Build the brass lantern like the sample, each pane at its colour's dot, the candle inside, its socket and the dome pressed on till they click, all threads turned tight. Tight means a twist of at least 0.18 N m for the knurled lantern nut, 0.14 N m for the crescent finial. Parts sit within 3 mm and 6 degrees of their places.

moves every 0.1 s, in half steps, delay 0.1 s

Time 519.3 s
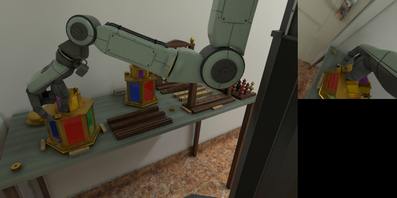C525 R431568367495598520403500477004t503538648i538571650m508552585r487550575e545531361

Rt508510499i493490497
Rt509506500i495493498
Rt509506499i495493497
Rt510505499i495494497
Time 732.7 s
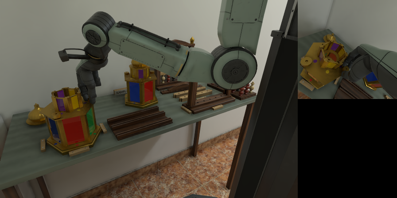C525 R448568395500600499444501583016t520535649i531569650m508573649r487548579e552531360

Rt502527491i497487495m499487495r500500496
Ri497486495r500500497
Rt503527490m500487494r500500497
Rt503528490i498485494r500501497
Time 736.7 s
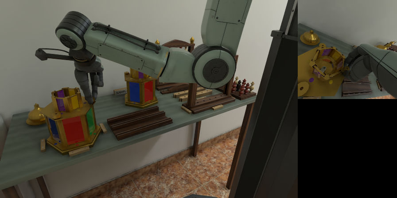C525 R448568395500600499490501599012t516538648i531566649m507572649r487552567e539531361

R500500504499510498500t516536485i496484493
R502500503499510498500
R502500503500510500500
R502500503500512500500
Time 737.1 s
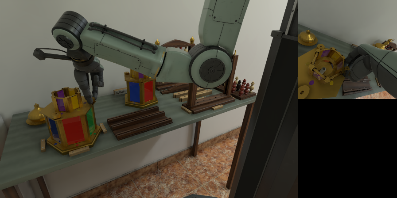C525 R448568395500600499496501600012t515538648i531565649m507573649r487552567e538531361

R502500503500512500500t518537484
hold
hold
R499500503500504500500
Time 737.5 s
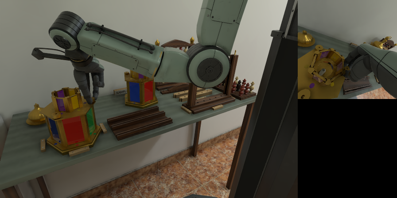C525 R448568395500600499501501600012t515538648i531565649m507572649r487552567e536531361

hold
hold
R500500500500500500500
Rt519537484
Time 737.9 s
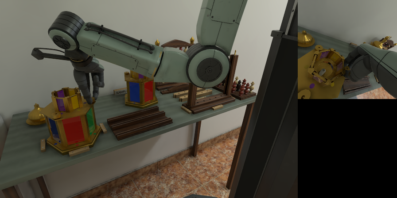C525 R448569395500600499502501600012t515538648i531565649m507572649r487552567e536531361

hold
hold
R500500500500500500500
hold
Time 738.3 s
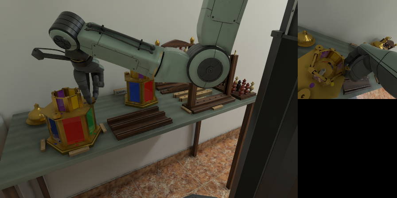C525 R448568395500600499500501600012t516538648i532566649m507573649r487552567e536531361

Rt520537483i495483492m500481490
hold
Rt515527491i497488495m499486494
Rt492503499i500497499m499496498
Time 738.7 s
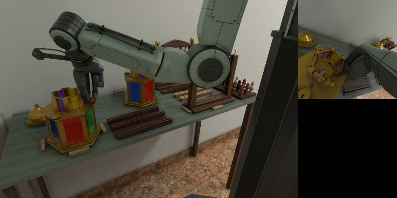C525 R448569395499600499499501600007t529543647i530565649m508572649r487552567e537531361

Rt490494501i501501500m499500500
Rt490495501m500501500
Rt490496500i500501500
Rt494498500i500501500m500501500
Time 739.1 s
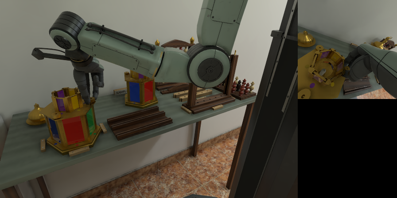C525 R448568395499600499500501600015t521537648i531567649m506574650r487552567e537531361

Rt496497499i500504500m500503500
Rt499494500i500511500m501507500r500498504
Rt501496500i501514500m502507500r500499506
Rt503499501i500513500m501503500r500499506
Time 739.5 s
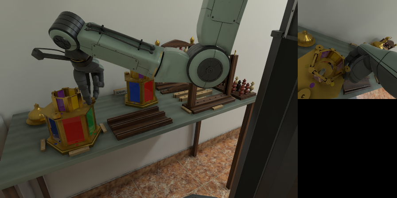C525 R448569395500600499500501600026t516532648i531574649m507580650r487551570e536531361

Rt503502501i499508500m501499500r500499506
Ri499500500r500498505
Rt502510498i499495500m500496499r500498504
Rt502520494i499489498m499492497r500500499
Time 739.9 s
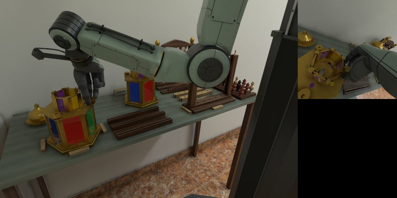C525 R448568395500600499500501600030t519533649i531583649m508580650r487549577e536531361

Rt503524492i498488497m499490496r500500496
Rt500495501i500501501m500503501r500500502
Rt499492502m501504502r500499504
Rt499491502i501506502m501504502
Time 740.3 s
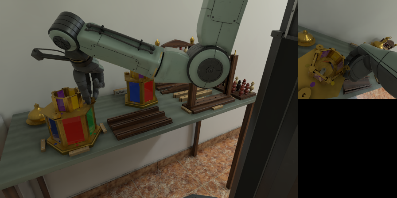C525 R448569394500600499500501600020t520537648i530576649m508577649r487549577e536531361

Ri501502501
R500500500500498500500t500498500m500499500
R501498502500490500500i500501500m500499500
R503498505499478498500t500502500
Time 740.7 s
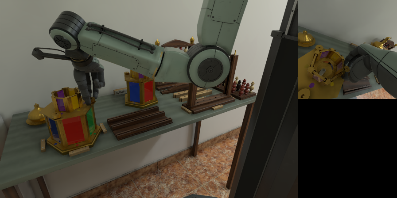C525 R448568395499600499499501600030t519531649i531580650m508580650r487548580e536531361

R503498505500470500500i500500499
R501498502500468500500i500499500
R502500499500468500500
R500500500501468502500
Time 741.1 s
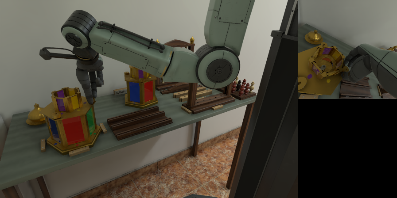C525 R449568395501600499477501597028t519532649i531580650m508579650r487548580e542531361

R499500498501468502500
R502500499500468500500
R502502499500468500500
R500504500498470501500
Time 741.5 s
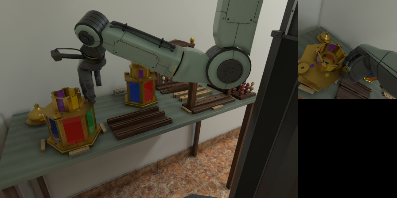C525 R449568395501600499453501588028t519533649i531579650m508579650r487548580e548531361

R500502500498482501500
hold
hold
Rt500504500i500497500m500497500
Rt500506500i500494500m500494500
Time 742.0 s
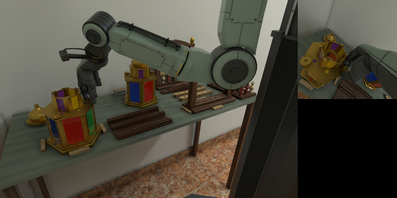C525 R449568395500600499443502582028t519532649i531579650m508579650r487548580e552531360

Rt500501500
Ri500494500m500494500
Rt500500499i500494500m500494500
Ri500494499m500499499
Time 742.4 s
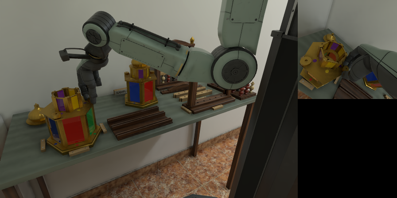C525 R449568395500600498444501583020t519533649i531573650m508573650r487548580e552531360

Rt500504499i500498499m500498499
Rt502519495i498493497m499492496r500500498
Rt503531490i497487495m499486494r500500496
hold
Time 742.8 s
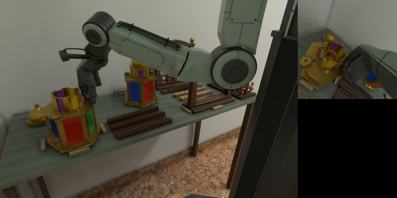C525 R449568395500600498444502583016t519535649i531570650m508571650r487548579e552531360

Rr500500496
Rt502527491r500500497
Rr500500497
Rr500501497
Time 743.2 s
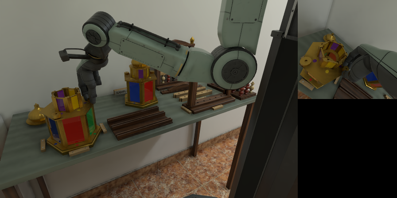C525 R449568395500600499444501583015t520536649i530569650m509571650r487548574e552531360

hold
R500500500500504500500r500501497
R500500500500508500500
R500500500500508500500r500501497
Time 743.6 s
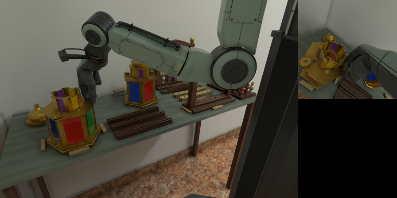C525 R449568395500600499445501584015t520536649i530569650m509571650r487549570e551531360

R500500500500508500500
R501500502500508500500
R501500502500508500500r500502499
R500500500500508500500
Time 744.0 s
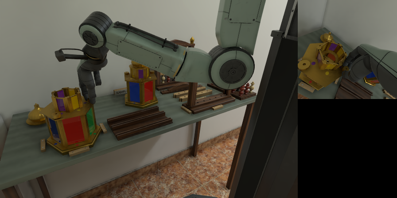C525 R449568395500600499451501587015t519536649i531569650m509571650r487550568e550531361

R500500500500508500500t504531489i498487495m498485493
R501500502500508500500t504527491i498489496m498486494
R501500502500508500500
R501500502500508500500t504529490i497488496
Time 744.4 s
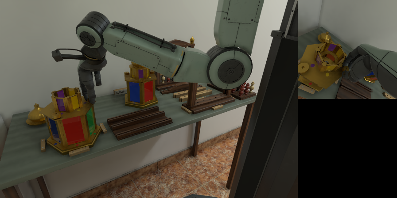C525 R449568395500600499456501590015t518536649i531568650m507570650r487552567e549531361

R501500502499508498500t505533488i497486495m500485493
R501500502499508498500t506536486i497484494m500483492
R501500502500508500500t507537485i497483493m500482491
R500500500500508500500m499482491
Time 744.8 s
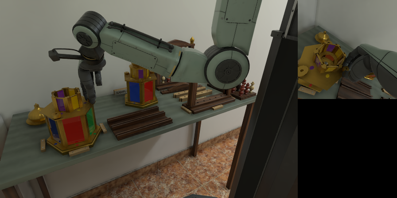C525 R449568395500600498462501592014t517536648i531568650m508570650r487552567e547531361

R498500501500508500500i496484493
R498500501500508500500
R498500501500508500500
R499500503500508500500
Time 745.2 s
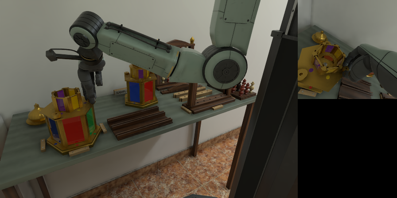C525 R449568395500600499468501595013t517537648i532567650m508570650r487552567e546531361

R499500503500508500500
R499500503500508500500
R499500503500508500500t510537485
R499500503499508498500
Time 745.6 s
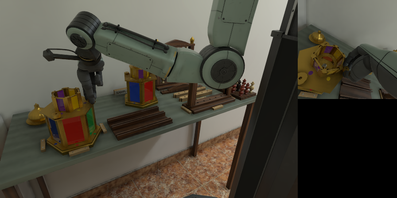C525 R449568395500600499473501596013t515537648i532567649m508570650r487552567e545531361

R499500503499508498500
R499500503500510500500
R499500503500510500500
R499500503500508500500t512537485
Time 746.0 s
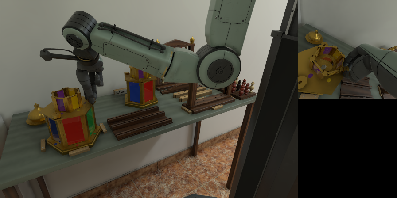C525 R449569395500600499480501598012t515537648i532567649m508570650r487552567e543531361

R501500502500508500500
R501498502500510500500t514537484
R499500503500510500500
R499500503500508500500
